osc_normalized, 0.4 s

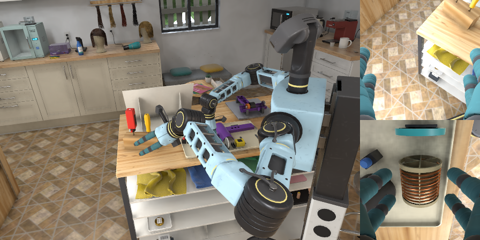R 440 -161 63, 0 0 -100, -61 79 0, 63, tips 19 -40 131, 19 39 131, -19 40 131, -19 -40 131. L 463 277 315, 75 -25 -61, -32 -95 0, 112, tips 19 66 131, 19 -66 131, -19 -66 131, -19 66 131. Base. Camera 3 915 793, 43 -77 -46, -89 -46 -6

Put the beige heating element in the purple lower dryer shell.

[-0.002, 0.002, -0.059, 0.000, 0.000, 0.000, -0.14, 0.000, 0.000, 0.000, 0.000, 0.000, 0.000, 0.000, 0.000, 0.000, 0.000, 0.000, 0.000, 0.000, 0.000, 0.000, 0.000, 0.000, 0.000, -1.00, 0.000, 0.000, 0.000, 0.000, 0.000, 0.000, 0.000, 0.000, 0.000, 0.000, 0.000, 0.000, 0.000, 0.000, 0.000]
